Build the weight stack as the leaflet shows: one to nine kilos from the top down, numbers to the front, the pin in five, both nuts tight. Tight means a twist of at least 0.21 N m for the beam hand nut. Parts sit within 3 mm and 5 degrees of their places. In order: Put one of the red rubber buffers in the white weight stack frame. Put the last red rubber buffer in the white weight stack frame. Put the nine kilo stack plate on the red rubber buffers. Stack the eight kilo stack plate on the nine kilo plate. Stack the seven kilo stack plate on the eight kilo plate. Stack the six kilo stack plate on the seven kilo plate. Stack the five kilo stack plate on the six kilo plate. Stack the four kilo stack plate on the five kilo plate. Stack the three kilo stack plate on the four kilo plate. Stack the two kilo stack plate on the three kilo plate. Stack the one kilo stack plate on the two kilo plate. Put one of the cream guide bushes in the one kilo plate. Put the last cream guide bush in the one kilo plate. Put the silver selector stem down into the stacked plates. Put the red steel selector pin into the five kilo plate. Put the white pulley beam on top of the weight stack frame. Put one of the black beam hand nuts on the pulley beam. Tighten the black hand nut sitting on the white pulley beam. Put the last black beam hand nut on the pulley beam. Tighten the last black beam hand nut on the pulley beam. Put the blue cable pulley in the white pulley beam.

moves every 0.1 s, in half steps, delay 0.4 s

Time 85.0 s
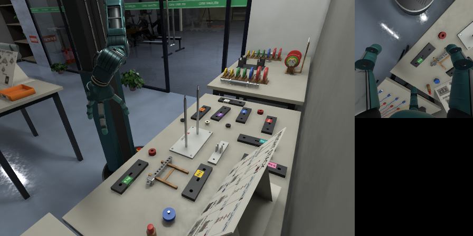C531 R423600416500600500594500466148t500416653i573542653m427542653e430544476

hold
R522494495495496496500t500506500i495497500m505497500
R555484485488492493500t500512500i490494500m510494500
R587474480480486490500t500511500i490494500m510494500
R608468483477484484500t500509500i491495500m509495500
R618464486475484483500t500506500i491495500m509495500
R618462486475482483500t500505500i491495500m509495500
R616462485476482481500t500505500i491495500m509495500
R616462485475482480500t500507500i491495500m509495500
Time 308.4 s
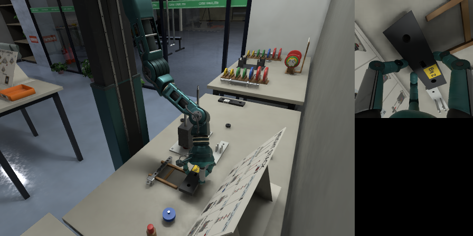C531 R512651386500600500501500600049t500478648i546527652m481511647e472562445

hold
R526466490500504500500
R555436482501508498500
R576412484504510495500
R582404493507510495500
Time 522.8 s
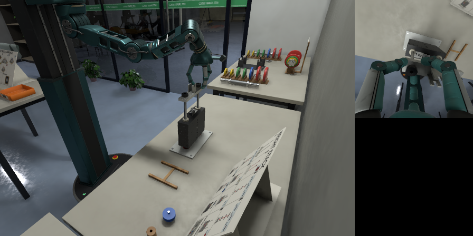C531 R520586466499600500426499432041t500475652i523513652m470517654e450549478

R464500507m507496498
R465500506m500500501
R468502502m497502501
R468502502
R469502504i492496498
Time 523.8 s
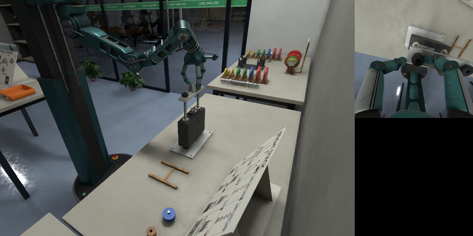C531 R513587471501600499426500432042t500473652i529517654m477513652e446561481

R509500472i503502501
R513502470i505503502
R513502467t500506498
R506502467t500508498
R503500490t500509497
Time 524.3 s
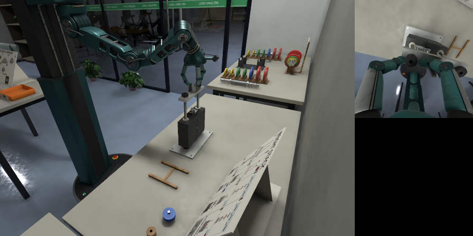C531 R513587467500600500427500432037t500469654i519511651m477513652e446559479

R505498532t500510497
R504498547t500509497
R501498531
R499500512
Rt500498501
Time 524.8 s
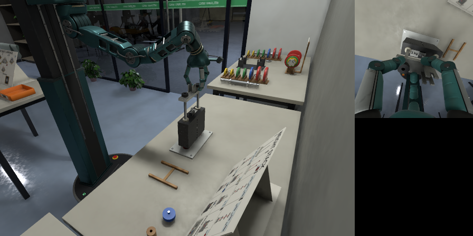C531 R516587462500600500426500432039t500471653i523513652m477513652e447554476

Rt500495502
hold
hold
R500498503
hold
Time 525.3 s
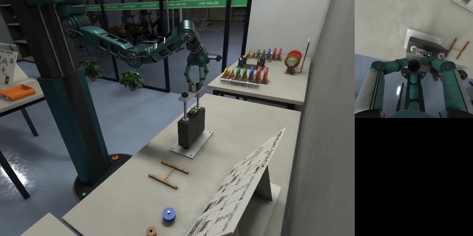C531 R517587467500600500426500432035t500477651i523513652m477513652e448555479

hold
hold
R511500486
R521502476
R520502488
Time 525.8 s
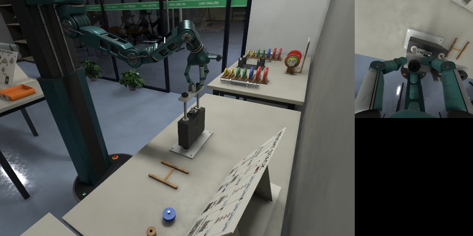C531 R517587468500600500426500432037t500473652i523513652m477513652e448555479

R518500506
R517500521m505497499
R517502526m508496498
R520502526m510494497
R517502521m512493497
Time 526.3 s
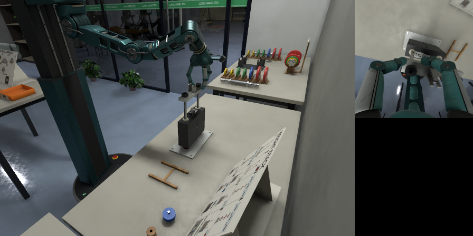C531 R520587465499600500426499432041t500473652i523513652m471516654e450550478

R495500516m512493496
R470500512m510494497
R463502509m504498499
R469500504m497502501
R469500504m495503502
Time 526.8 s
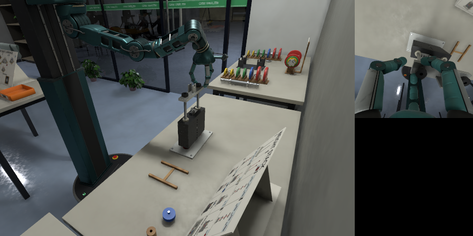C531 R523587471500600500427500432038t500473652i523513652m476514653e451548481

R466502504
R468502505i491495497
R472500506i488493496
R490500490i488493496
R506500469i489494497
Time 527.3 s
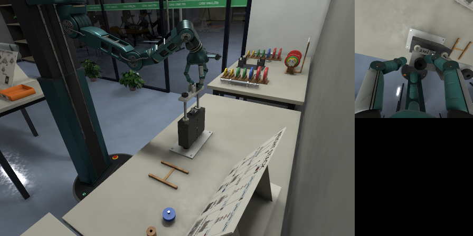C531 R516587471501600499427500432043t500473652i531518655m478513652e448559482

R512500466i493496498
R509500472i499499500
R511500473i502501501
R513500470i505503502
R512500466t500507498i505503502
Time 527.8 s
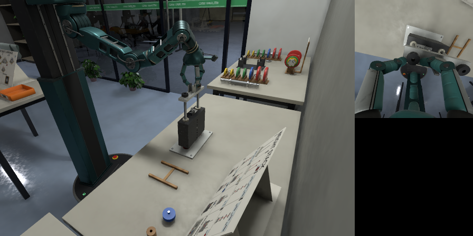C531 R512587468500600500426500432034t500472653i518511650m477513653e446561480

R507502472t500509498
R504500508t500510497
R504498544500498500500t500510497
R503498545500488500500
R499498524500476500500
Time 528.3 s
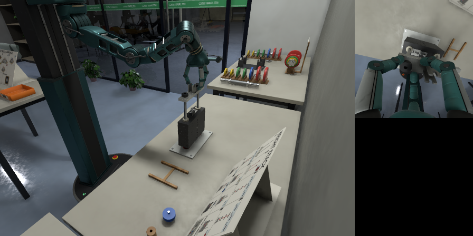C531 R516587462500600500427500432041t500467654i522513652m477513653e447554476

R499498504500470500500t500499501
R501500498500468500500t500496501
R501502496500468500500t500496501
R500502500502472501500
R499498502500482500500
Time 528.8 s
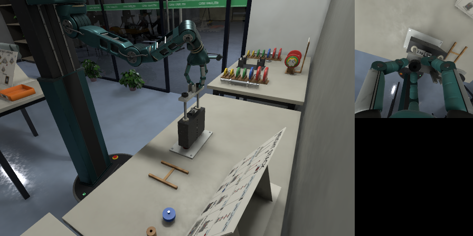C531 R517586468500600500435500424034t500477651i523513653m477513653e449554479

hold
hold
hold
hold
hold
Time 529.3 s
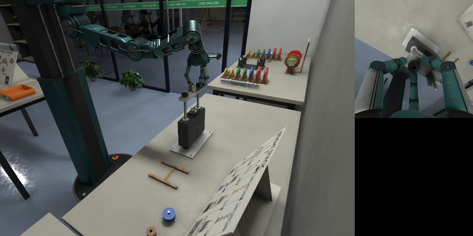C531 R517587468500600500454500411037t500473652i523513653m477513653e451547477

Rt500504501i495497500m504497500
hold
Rt500505500m505497500
Rt500506500i495497500m505497500
Rt500506500i499500500m505497500
Rt500501499i498499499m502499499
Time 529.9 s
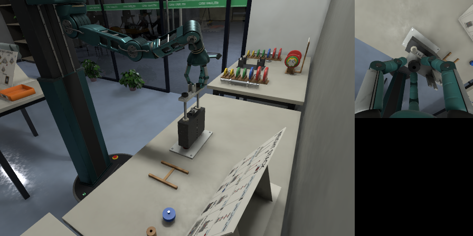C531 R517587468500600500454500411036t500474652i523513653m477513653e451547477

Rt500511494i484491491m516491491
Rt500522488i471483481m528484481
hold
Ri474485483
hold
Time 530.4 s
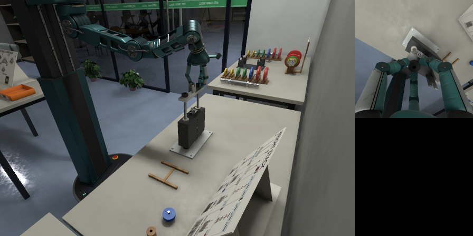C531 R517587468500600500454500411026t500479653i519511653m482510653e451547477

Rt500520489i473485482m528484481
Rt500521489
Rt500521488i472484481m529484480
Rt500522488
Ri471484480m530483479
Rt500523487i470483479m531483478
R497496500m531482477
Rt500524486i469483477m532482476
Rt500525485i467482476m534481475
Rt500527483i466481473m535480472
Ri465481473m536480471
R497496500500506500500i465481473
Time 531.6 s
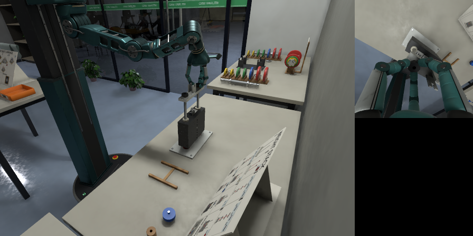C531 R517587468500600500454500411022t500481652i517510652m483510652e450547477

R497496500500532500500i465481473
R497496500500562500500
R496496499500576500500
R496496499501578498500
R497496500501578498500
R497496500500574500500
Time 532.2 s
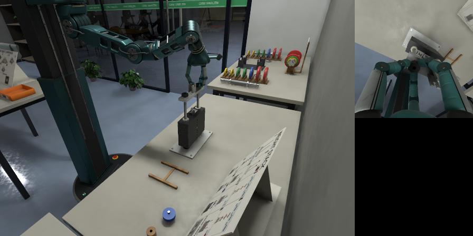C531 R517587468500600500440500420021t500482651i517510652m483510652e450550478

R497496500500546500500
R496496502498518499500t500526484i465481473m536480471
Rt500525485i465482473m537480471
Ri465482473m537480471
Rt500520489i472486481m529484480
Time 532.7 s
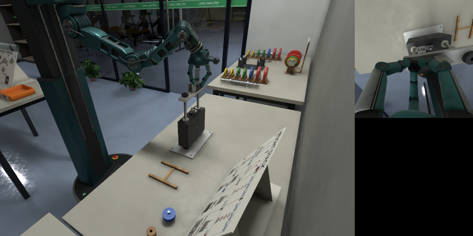C531 R517587467500600500403500474021t500483651i516509652m482510652e447562483

Rt500507497i490495495m511494495
Rt500499500i501500500m500500501
Rt500499500m499500500
Rt500499499i501501499m499501499
Rt500498499i501501499m499501499
Rt500497500i502501499m498501500
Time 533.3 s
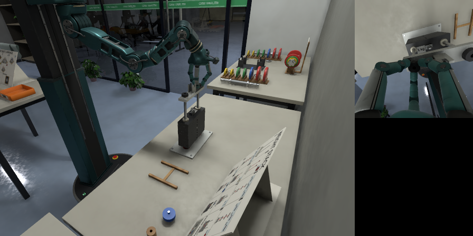C531 R517587467500600499403499476023t500482651i517510653m482511653e447562484

Rt500499500m498501500
Ri501501499
R494498498
Ri501500498
R492496497
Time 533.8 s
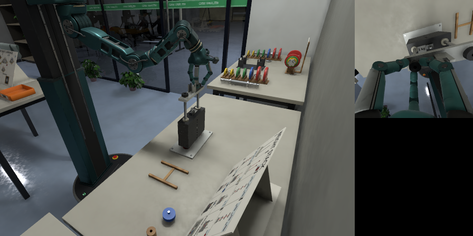C531 R518587468500600499403500477029t500478651i520511653m479512653e447562484

R492494497502496501500
R492494497502470501500
R494494495501440498500
R495498496501426498500
R500500497502424501500i499500501
R502504501502424501500
R500506500500430500500
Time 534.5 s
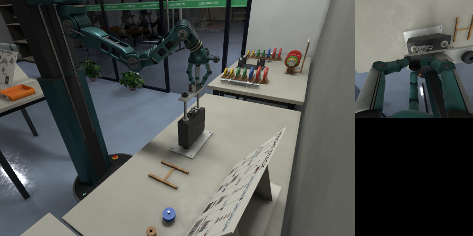C531 R517586468500600499407499462031t500479651i521512651m478513652e447561483

R498504499501456498500
hold
hold
R500498500
Rt500497501i498499500m502499500
